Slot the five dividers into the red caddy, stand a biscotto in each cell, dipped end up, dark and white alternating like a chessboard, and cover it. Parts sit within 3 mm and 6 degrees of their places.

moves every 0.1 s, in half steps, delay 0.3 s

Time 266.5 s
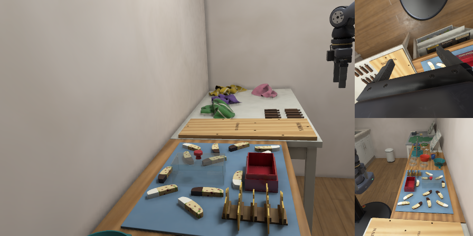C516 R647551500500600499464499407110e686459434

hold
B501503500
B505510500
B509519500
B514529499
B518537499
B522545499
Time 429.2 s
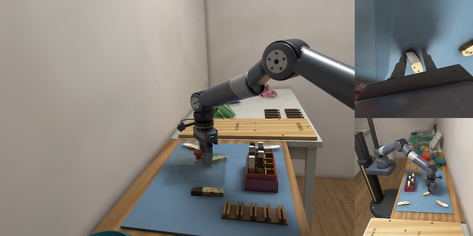C516 R521613486501600500467500594042e571517428

R502498500500500502482
hold
R502498500500500500500
hold
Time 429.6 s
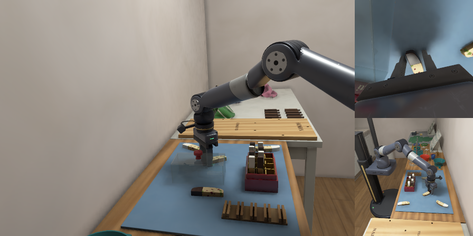C516 R521613486501600500466500594042e571518428

hold
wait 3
R502492498500500502500
R500484498501500504500
R500470498499502513500
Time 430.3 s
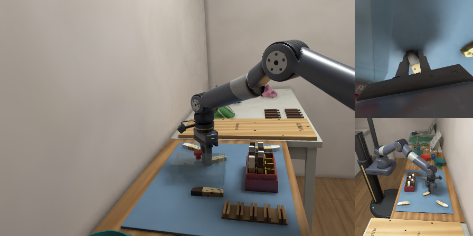C516 R521613486500600500466500594026e571517428

R499456496497506521500
R501434494497510533500
R504416489496512546500
R515408484496514554500
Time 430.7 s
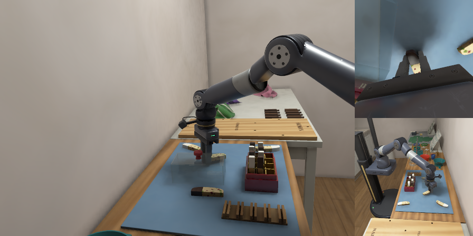C516 R521608485491600499469498595026e575511428

R524406480495516559500
R536410478495516559500
R546416475495518559500
R555422471495520561500
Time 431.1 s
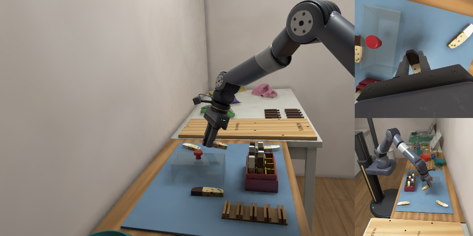C516 R523591483459591499479492597026e585496424

R565430469495520561500
R569440468495518561500
R575444469495518561500
R578454472497518558500
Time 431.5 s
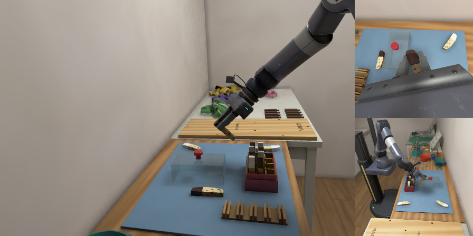C516 R535572477421561506500490599026e606478416

R584462471499518558500
R586480472501516549500
R585494475503514538500
R570506476502510526500
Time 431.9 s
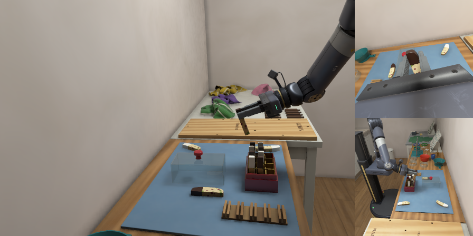C516 R553562470404522519518496598026e617476417

R552516478500504516500
R533520484500500508500
R516516490
R506510492
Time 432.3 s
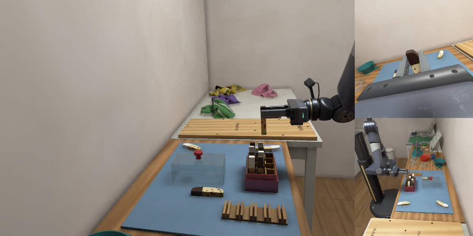C516 R569562465404501527527500596026e626481424

hold
hold
hold
R498500500
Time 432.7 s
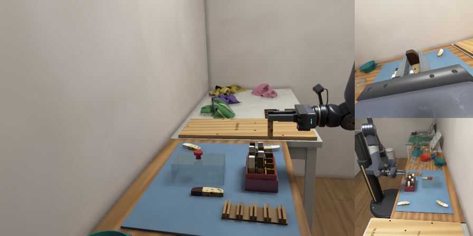C516 R571565464404500527527500596026e628483426

R497500503498500500500
R497506503
R496514501
R498526500
R500536500
R500544498
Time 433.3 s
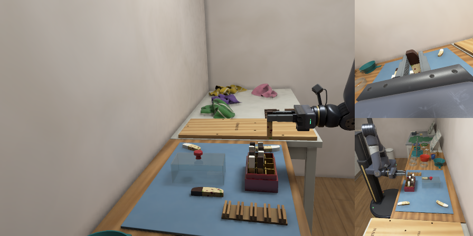C516 R570565465404500527527501596026e627484427

R500546498
R500548498
R500548498
R500552498
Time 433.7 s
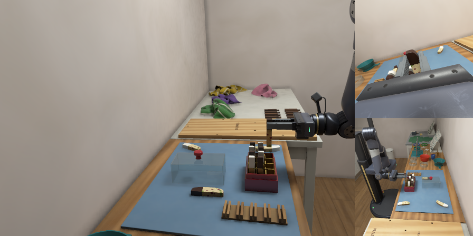C516 R570573465404500527527501596026e627490433

R500552498
R500544500
R500534500
R500522498
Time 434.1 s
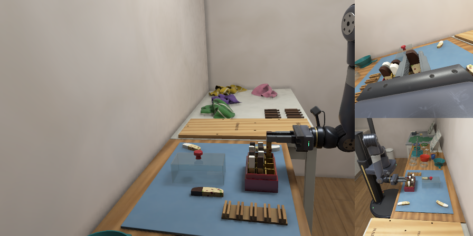C516 R570585465404500527527501596026e627502442

R500512498
R500504498
hold
hold
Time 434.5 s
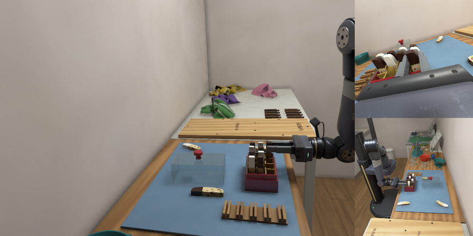C516 R570592465404500527527501596026e627508445

R502500500500500500504
hold
hold
R500498498
hold
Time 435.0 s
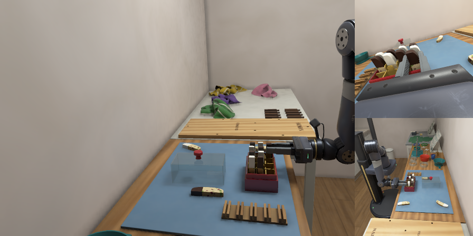C516 R570592465404500527527501596026e627508445

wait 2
R503494497
R509490496
R515482495504498499500
R518474496509496496500
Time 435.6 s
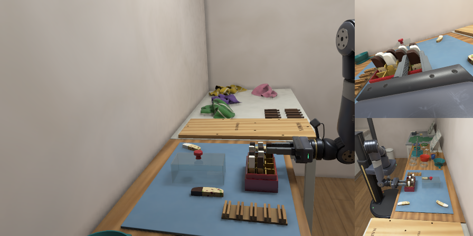C516 R570592464404500527527501596030e627507445

R518466496523490491500
R517460494535484484500
R512458499550480476500
R507462505562474474505
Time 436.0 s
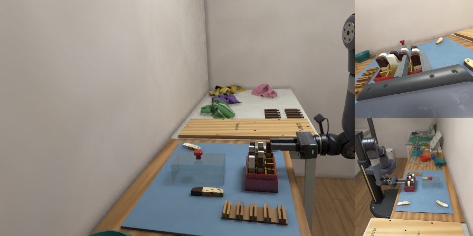C516 R574587464403501523523492597030e631502442

R507470515569470470500
R509478523571470470504
R511486530571468470500
R512494536569466470503
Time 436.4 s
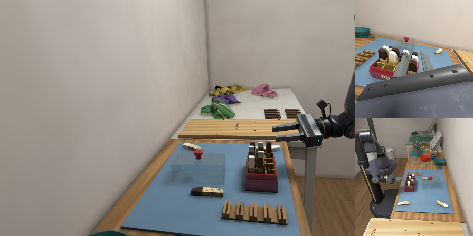C516 R576580464401512510503454589035e632493435

R513504540569464468500
R514512542567464469500
R516518544567460469500
R516524546564458467500
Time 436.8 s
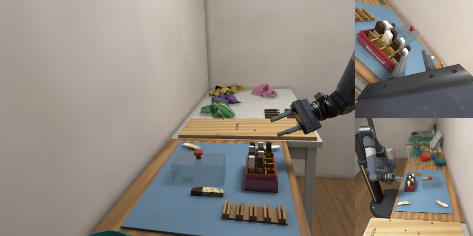C516 R579578473407536496466416543042e631486429

R519528547564454467500
R518530545560452468500
R518532545558450466500
R518534545556448467500
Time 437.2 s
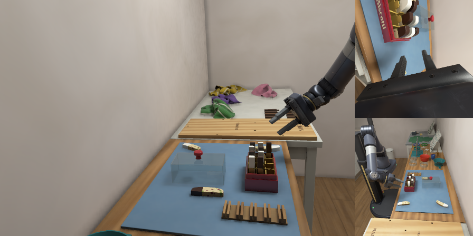C516 R583583483421560492441420485042e628486429

R518536543552444466500
R520538543550440466500
R517540541546438467500
R517540537540440466500
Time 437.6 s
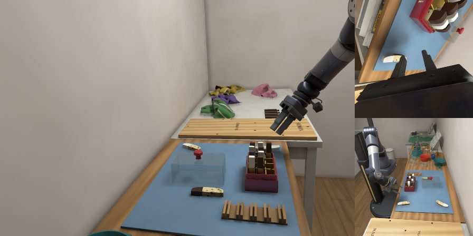C516 R586589492438578493441448439042e625488431

R513536532534446470500
R512528524527456475500
R508520517519468483500
R504512507510480490500
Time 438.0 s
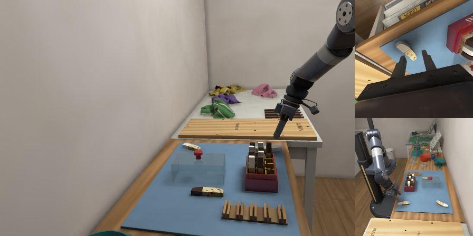C516 R590599501464593499474489404042e619493435

R502506502505490495500
hold
hold
hold
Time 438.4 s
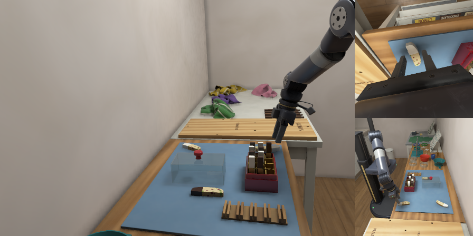C516 R591603504473596503491500400042e617495436

R500504500
R498512500
R496520501
R496524501498502500500
R498528500
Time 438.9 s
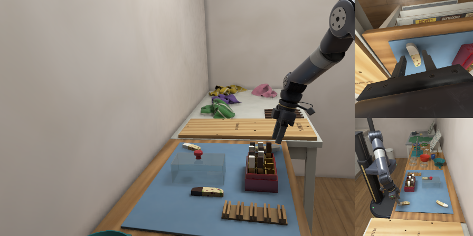C516 R591604504473596503491500400042e617495437

R500526498500500500500
R500520498
R500514498
hold
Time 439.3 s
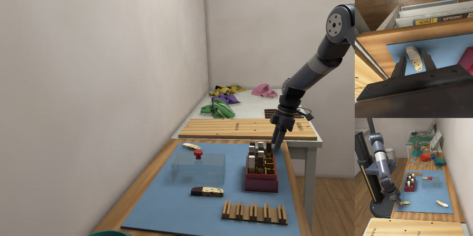C516 R591610504473596502490499400042e616499439

R502502498
R502500498500500500482
hold
hold
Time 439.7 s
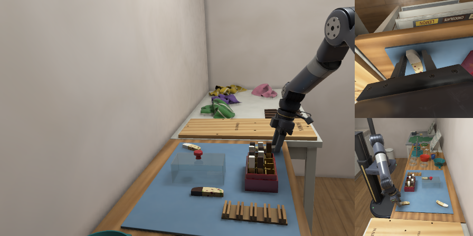C516 R591612504473596502490499400042e616500440

hold
hold
hold
R500492498500502500500
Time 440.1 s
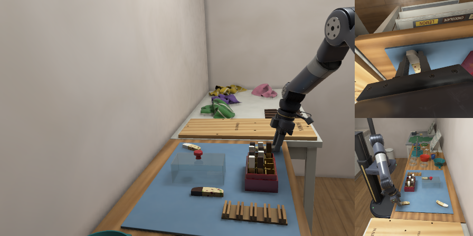C516 R591612504473596502490499400026e616500440

R500486498498506502500
R496476493495516507500
R493464485490528512500
R489452478484542518500
R487446470477556524500
R481440461469566527500
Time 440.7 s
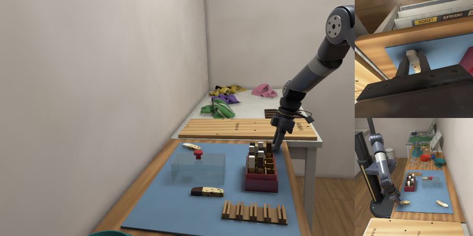C516 R590609503469595502482496402026e617497438

R480438457464570531500
R478440456460568532500
R477442454456568532500
R477444454454566533500
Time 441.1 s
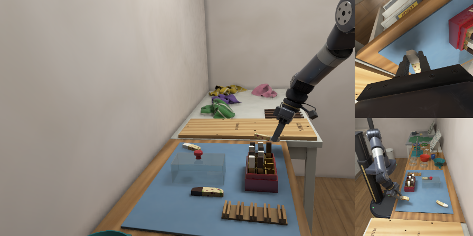C516 R587597497453589501445472422026e621488431

R479444451450564534500
R478444450448562534500
R477446452446558533500
R476444450442558534500
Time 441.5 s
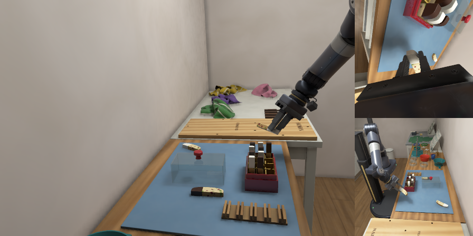C516 R582584487434575503427437472026e624480423

R478448450444554535500
R478448448440552536500
R478452448439550536500
R477458446435546537500
